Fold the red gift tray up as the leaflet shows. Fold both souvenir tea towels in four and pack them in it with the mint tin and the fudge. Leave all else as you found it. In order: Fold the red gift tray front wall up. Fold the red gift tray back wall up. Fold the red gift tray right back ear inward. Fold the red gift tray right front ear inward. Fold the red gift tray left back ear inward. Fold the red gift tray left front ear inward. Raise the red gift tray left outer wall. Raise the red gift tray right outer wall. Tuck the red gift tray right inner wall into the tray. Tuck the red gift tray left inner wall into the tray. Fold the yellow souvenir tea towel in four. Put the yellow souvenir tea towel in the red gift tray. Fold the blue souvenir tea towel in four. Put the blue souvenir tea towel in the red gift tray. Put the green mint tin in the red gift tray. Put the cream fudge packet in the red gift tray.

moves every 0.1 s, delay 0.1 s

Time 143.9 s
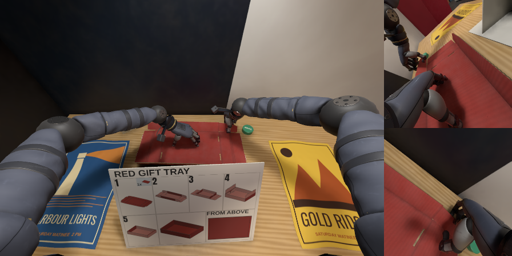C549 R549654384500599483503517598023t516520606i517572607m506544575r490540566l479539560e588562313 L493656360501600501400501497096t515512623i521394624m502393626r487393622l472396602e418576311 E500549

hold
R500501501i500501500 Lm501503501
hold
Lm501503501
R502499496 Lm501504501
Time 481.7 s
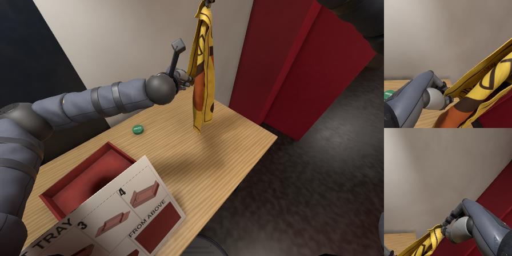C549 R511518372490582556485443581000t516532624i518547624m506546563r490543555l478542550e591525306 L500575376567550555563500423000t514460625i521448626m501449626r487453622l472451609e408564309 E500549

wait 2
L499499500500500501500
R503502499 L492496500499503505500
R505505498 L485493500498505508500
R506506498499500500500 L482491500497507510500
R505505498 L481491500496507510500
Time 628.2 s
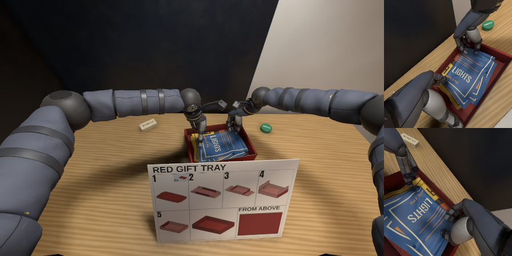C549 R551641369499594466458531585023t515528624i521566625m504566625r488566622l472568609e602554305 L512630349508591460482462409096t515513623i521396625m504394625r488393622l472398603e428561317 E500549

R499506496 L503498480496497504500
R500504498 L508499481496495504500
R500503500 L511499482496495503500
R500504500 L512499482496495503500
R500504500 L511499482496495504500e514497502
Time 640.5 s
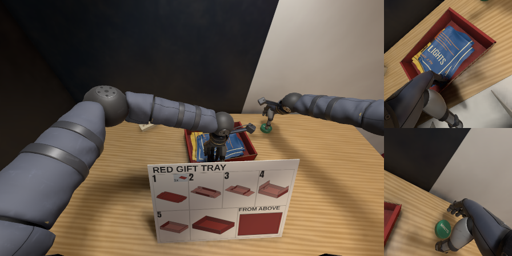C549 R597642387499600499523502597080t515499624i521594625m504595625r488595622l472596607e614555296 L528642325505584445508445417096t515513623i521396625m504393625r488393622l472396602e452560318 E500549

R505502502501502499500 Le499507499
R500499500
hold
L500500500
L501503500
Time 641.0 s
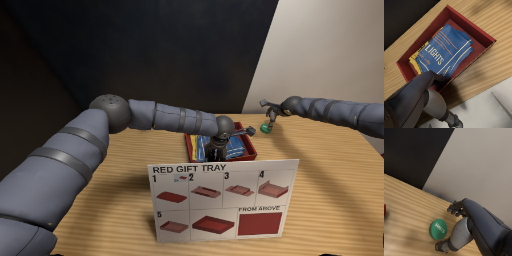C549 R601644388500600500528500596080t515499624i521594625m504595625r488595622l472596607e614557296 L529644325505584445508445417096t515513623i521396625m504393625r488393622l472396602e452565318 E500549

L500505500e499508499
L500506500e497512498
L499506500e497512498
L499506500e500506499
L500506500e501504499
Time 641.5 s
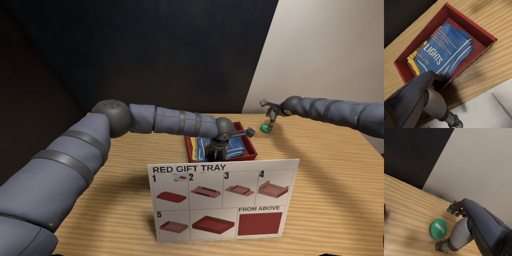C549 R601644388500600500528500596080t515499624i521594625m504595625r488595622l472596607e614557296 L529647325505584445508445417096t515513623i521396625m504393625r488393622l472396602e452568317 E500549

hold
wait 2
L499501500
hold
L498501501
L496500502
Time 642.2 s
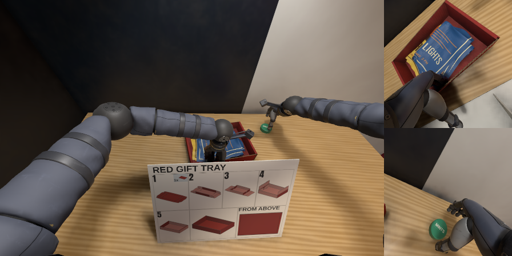C549 R601644388500600500528500596080t515499624i521594625m504595625r488595622l472596607e614557296 L529648325505584446508445417096t515513623i521396625m504394625r488393622l472396602e451570317 E500549

L495500502
L494500502
L495500502
L495500503
L495500503
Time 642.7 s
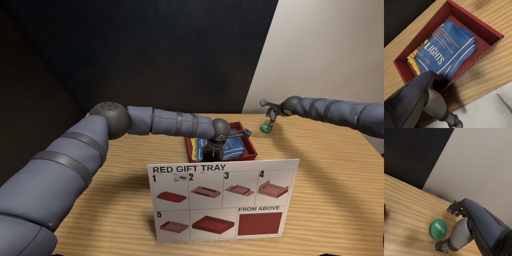C549 R601644388500600500528500596080t515499624i521594625m504595625r488595622l472596607e614557296 L526648326505584446507445417096t515513623i521396625m504394625r488393622l472396602e449569317 E500549

L495500502
L495500502
L495501502
hold
hold
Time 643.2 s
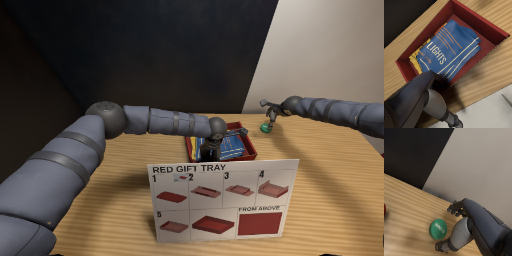C549 R601644388500600500528500596080t515499624i521594625m504595625r488595622l472596607e614557296 L524648327505584446508445417096t515513623i521396625m504394625r488393622l472396602e447569317 E500549

L500500500m500498499
hold
R499501500 L500499500
R499505500 L500494500
R500509500 L500488500m499498500
R500511500 L500486500m500500501
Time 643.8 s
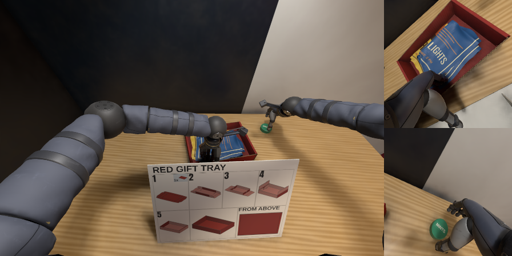C549 R601646388500600500528500596080t515499624i521594625m504595625r488595622l472596607e613558297 L524646327505584446508445417096t515513623i521396625m504393625r488393622l472396602e447568317 E500549

R500512500 L499484500
R500512500 L493475502
R500512500 L487466503m500501500e485477503
R499511500 L485461504
R499511500 L485461504500500500500
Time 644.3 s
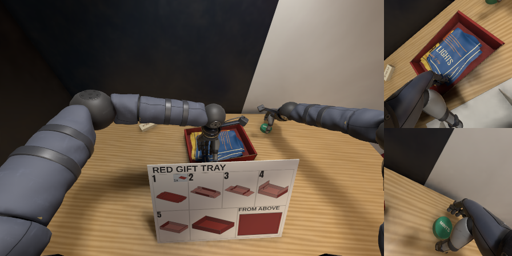C549 R601653388500600500528500596080t515499624i521594625m504595625r488595622l472596607e611562298 L519631329505584446508446417096t515513623i521396625m504394625r488393622l472396602e441559318 E500549

R500511500 L485462505
R500511500 L486465504
R500507500 L491478502
L497492501
hold
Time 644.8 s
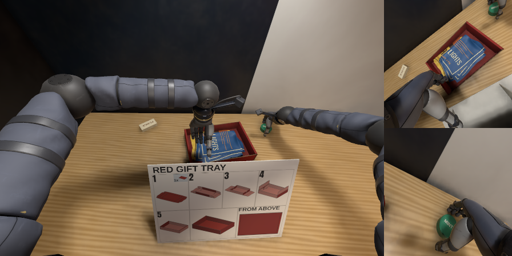C549 R601657388500600500528500596080t515499624i521594625m504595625r488595622l472596607e610565299 L514617330505584446508446416096t515513623i521396625m504394625r488393622l472396602e435552318 E500549

hold
hold
R500500499
Rt500505500i500495500m500495500r500496500l500496502 L492503506502498501500t500492502i500508501m500508500r500508500l500506503
L479507518505496502500t500488502i500512501m500512500r500512500l500509505
Rt500505500i500495500m500495500r500496500 L469509526507494502500t500488501i500510500m500512500r500511500e481498497
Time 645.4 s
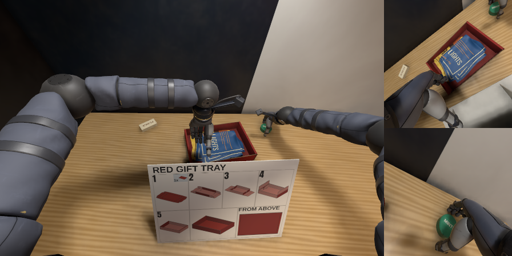C549 R601657388500600500528500596079t515500624i521593625m504594625r488594622l472595607e610565299 L513618331505584447509446416096t515512623i521398625m504395625r488395622l472397603e434552318 E500549

Rt500505500i500495500m500495500r500496500l501496501 L465510528507493502500t500489500m500510500r500510500l500506503e479496496
Rt500505500i500495500m500495500r500496500l501493501 L465510528507493502500t500497500i500499499m500505500r500504500l500502501
Ri500495500m500495500r500496500 L466510528507494503500t500496500i500502500m500504500r500504500l500503501
Rt500504500i500495500m500495500r500496500l500495500 L467511528507494503500t500496500i500503500m500501500l500503501
Rt500504500i500495500m500495500r500495500l500496500 L467511528508493503500t500498500i500502500m500501500
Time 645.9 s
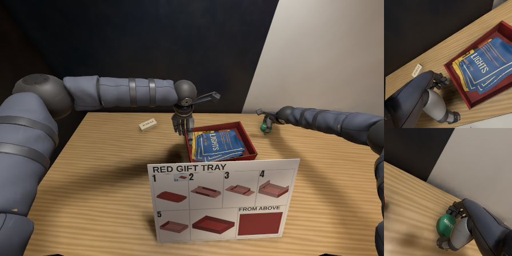C549 R601656388500600500528500596063t515508624i521585625m504586625r488587622l473585609e610564298 L495623347507591458521458412074t515498625i521408626m504409625r488409622l472406607e423551316 E500549

Rt500504500i500495500m500495500r500495500l500496500 L467511529508493503500t500498500m500502500
Rt500504500i500495500m500495500r500495500l500495500 L467511528508493503500t500501500i500501500m500501500l501501500
Rt500499500i500495500m500499500r500495500 L467511528507493503500i500501500e489500496
Rt499500500i500499500r500494500l500496500 L467510528507494502500
Rt500505500i500499500m500499500r500494500 L467510528508494502500l500499500
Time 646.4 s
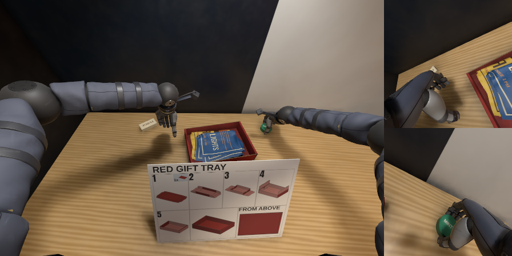C549 R601656388500600500528500596054t515510624i521578625m504580626r488580622l473579609e610564298 L477629363506596472534472410069t515495625i521411626m504411625r488410622l473409608e416553314 E500549

Rt501511499i500498499m500497499 L466511528508493503500
Rt501512499i500496499 L467511528508493503500
Rt501511499i500494499m500495499r500498500l500498500 L467511528507493503500
Rt500510499i500493500 L467511527507493503500e497506498
L467511527508493503500e499507499
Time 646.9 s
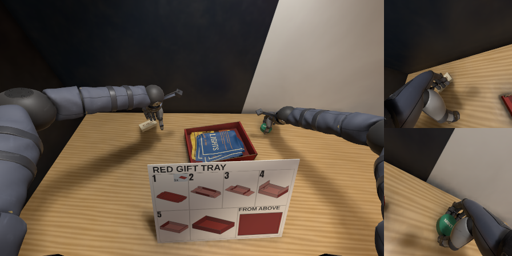C549 R601656388500600500528500596052t515513624i521579625m504581625r488574622l473576609e610564298 L459635379504599486546486413069t515496625i521411626m504411625r488410622l473408608e412557312 E500549

L467510528508494503500e501509500
L467511528508494502500e503510501
L475509522506495502500
L488504510
hold
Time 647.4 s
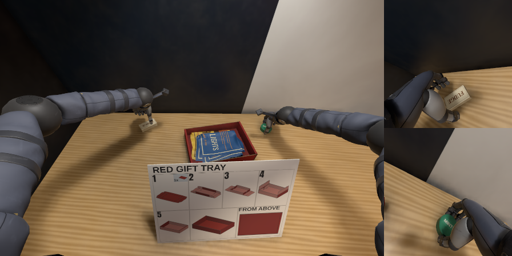C549 R601657388500600500528500596052t515512624i521578626m504580625r488573622l473575609e610565298 L442641394500600499556499417069t515496625i521411626m504411625r488410622l473408608e413561312 E500549

hold
L500499500
hold
R500499500
R500494500 L501502500
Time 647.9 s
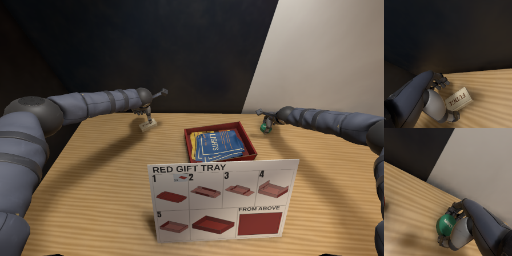C549 R601657388500600500528500596052t515512624i521578626m504580625r488573622l473575609e610565298 L441641394500600500557500418069t515496625i521411626m504411625r488410622l473408608e413562312 E500549

R500489500 L501505500
R500487500 L500507499
R500486500 L500506499
R498483499 L500506500
R496478498 L500506500
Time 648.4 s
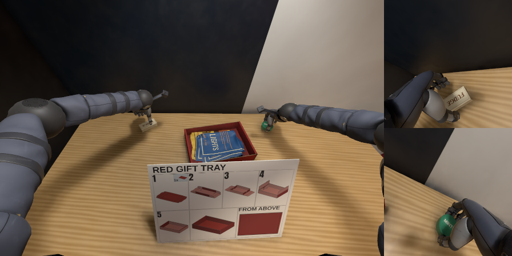C549 R601652388500600500528500596052t515512624i521578626m504580625r488573622l473575609e612562297 L441644394500600500557500418069t515496625i521411626m504411625r488410622l473408608e413563312 E500549

R495476498 L500507499
R494476497e505484497 L500506499
R484477493 L500506500
R474478489 L499506500
R466487487 L499506500
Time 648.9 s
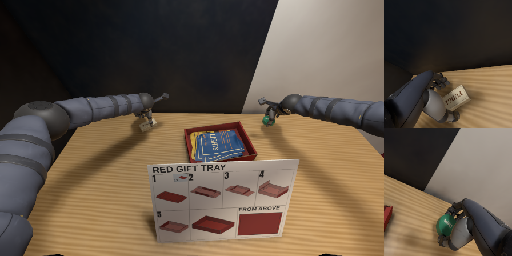C549 R597639386500600501528499596052t515512624i521578626m504580625r488573622l473575609e615554295 L442647394500600500557500418069t515496625i521411626m504411625r488410622l473408608e414565312 E500549

R463495486 L500506500
R461500486 L500507500
R462500487e492499508 L500507500
R462500487e490496509 L500506500
R461500487 L500506500
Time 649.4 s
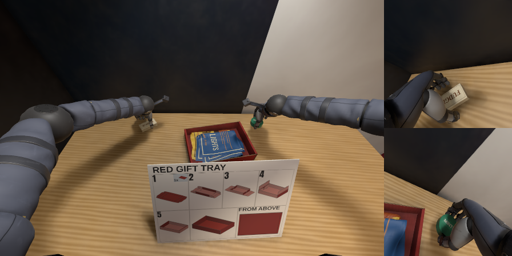C549 R578636379500600501528499596052t515512624i521578626m504580625r488573622l473575609e614553296 L441651394500600500557500418069t515496625i521411626m504411625r488410622l473408608e415568312 E500549

R461500486 L500506499
R461500486 L500506500
R462500487e485500512 L500506500
R462501487e483500513 L500506500
R463507486r500498499e482503512 L500506500
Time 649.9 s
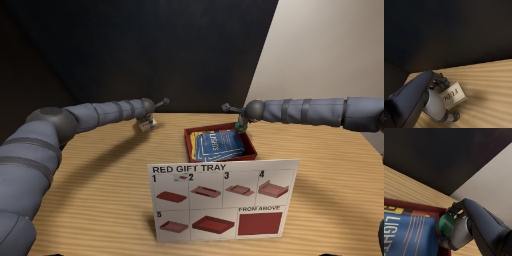C549 R557636372500600501528499596052t515512624i521578626m504580625r488573622l473575609e607553302 L441654394500600500557500418069t515496625i521411626m504411625r488410622l473408608e417570312 E500549

R467513486 L500506499
R480509491 L500504500
R494503497
hold
L501499499
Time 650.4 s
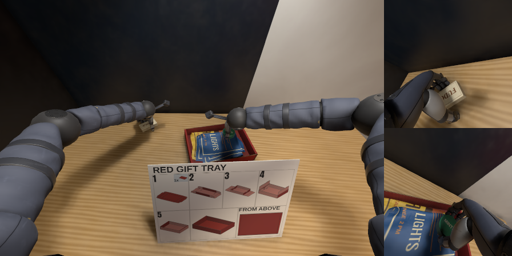C549 R544640367500600501528499596052t515512624i521578626m504580625r487573621l473575609e600555307 L441657394500600500557500418069t515496625i521411626m504411625r488410622l473408608e418571312 E500549

hold
R500501500 Lt500497500i500503500m500504500r500504500l500506501
R500506501t499509499i499495499 Lt500496500i500504500m500505500l500507501
R501511501r500499500 Lm500505500r500504500
R501514501i499496499 Lt500496500i500504500m500505500r500505500l500504500
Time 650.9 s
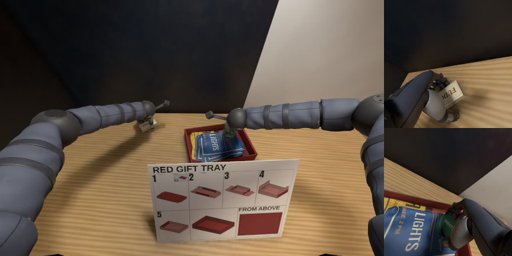C549 R544641367500600500528500596052t515512624i521578626m504580625r487573621l473575609e600556307 L442657394500600500557500418065t515494625i521413626m504414625r488413622l473413609e418571312 E500549

R501515501t500509500m501497500 Lt500496500i500504500m500505500l500504500
R501514502t500508500 Li500504500m500505500r500505500l500504500
R501513501 Lt500496500i500505500m500505500r500505500l500504500
R500510501 Lt500496500i500505500m500505500r500505500l500504500
R500506500e498501501 Lt500496500i500505500m500502500r500505500l500504500
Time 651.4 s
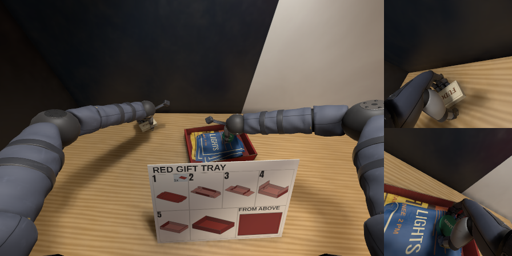C549 R544649368500600500528500596052t515512625i521578625m505580626r487573621l473575609e598561307 L442657394500600500557500418054t515489625i521419626m504421625r488419622l473420609e418571312 E500549

R500504500e497499502 Lt500496500i500505500m500499500r500505500l500504500
R500504500 Lt500496500i500506500r500505500l500504500
R500504500 Lt500495500i500506500r500505500l500504500
R500504500 Lt500495500i500503500r499506500l500504500
R500504499 Lt500496499i500502499m500502499r500503500l500502500
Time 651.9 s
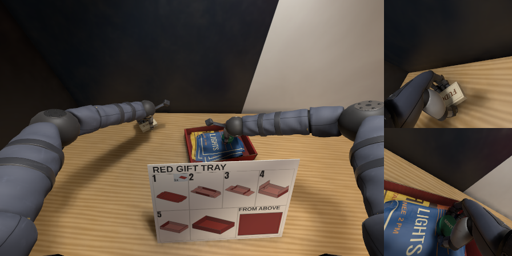C549 R544652368500600500528500596052t515512625i521577625m505580626r487573621l473575609e597562308 L442656394500600500557500418045t515484625i521427626m504422626r488427622l473427609e418571312 E500549

R500504499 Lt500492499i500504499m500503500
Lr500502499
Lt500492499i500505499m500502500l500501500
R500500500
Lr500501500
Lt499492499
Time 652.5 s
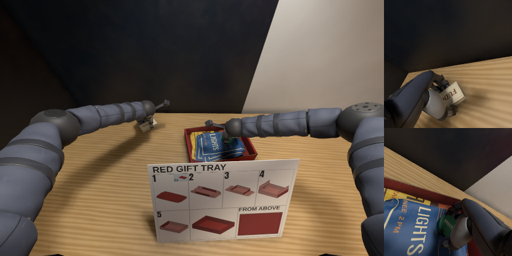C549 R544653368500600500528500596052t515512625i521577625m505580626r487573621l473575609e597563308 L442657394500600500557500418042t516483625i521427625m504425625r487428622l473429609e418571312 E500549

hold
hold
Rt501508499i500497500m499497499r500501500l500501500
Rt500502500i500502501m499502500r500507500l500507501
Rt500496500i500509501m500507500r500512500l500513500
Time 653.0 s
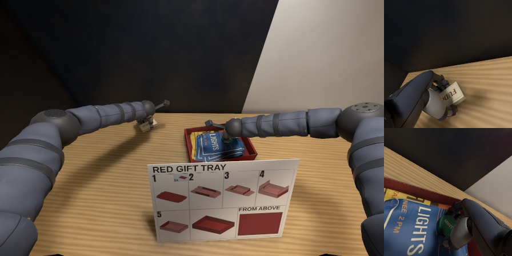C549 R544653368500600500528500596052t515512624i521578625m504580626r487573621l473575609e597563308 L442657394500600500557500418041t515482624i521427625m504425625r487427622l473429609e418571312 E500549

Rt500493500i500510500m500508500r500515500l500514499
Rt500493500i500509500m500507500
Rt500496500i500506499
Ri500504499m500501500
Ri500503499
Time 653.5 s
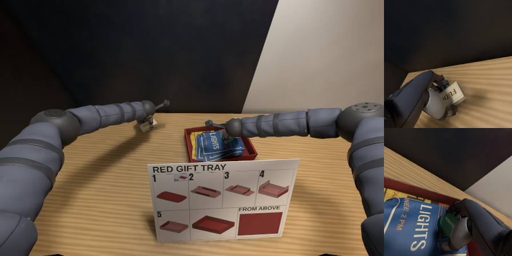C549 R544653368500600500528500596069t515505624i521588626m504589626r487589622l473591609e597563308 L442657394500600500557500418041t515482624i521427625m504425625r487427622l473429609e418571312 E500549

hold
hold
L500497500r501502499
L500494500
Ri501500500 L500492500e498493501
L499491500e498492501
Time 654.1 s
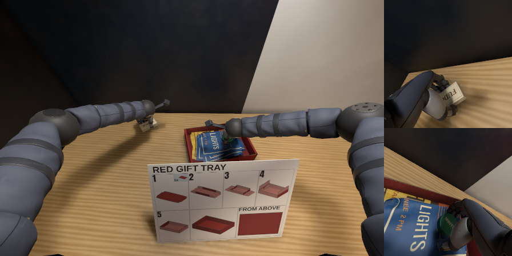C549 R544653368500600500528500596069t515505625i521590625m504589626r487589621l473591609e597563308 L442655394500600500557500418041t515482624i521427625m504425625r488427622l473429609e417570312 E500549

R500497500 L500490500e497493500
R500491500i500499501 L500491500e497494500
R500487500 L501489499
R500486499i499499500 L503484498
R500479499 L505480498
